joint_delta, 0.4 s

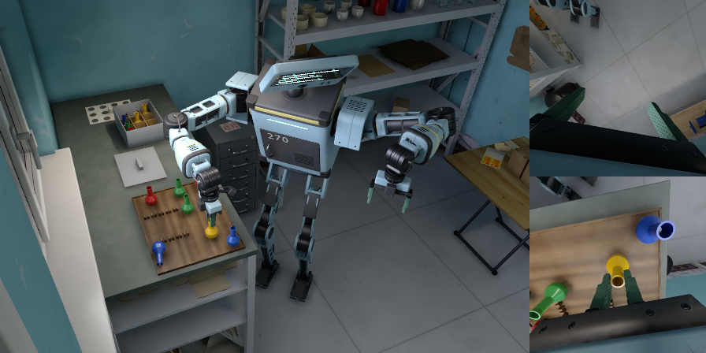R joints 114 29 -98 87 91 -83 98, 549 -149 92, 0 0 -100, 65 76 0, 22. L joints 21 111 12 112 113 -90 25, 378 456 262, 0 0 -100, 0 100 0, 110. Torso joints 439. Base. Camera 1674 485 1376, -72 -27 -64, -38 93 3

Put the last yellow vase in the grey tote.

R519501493505516498501478 L503499500500500498500500 B500500500
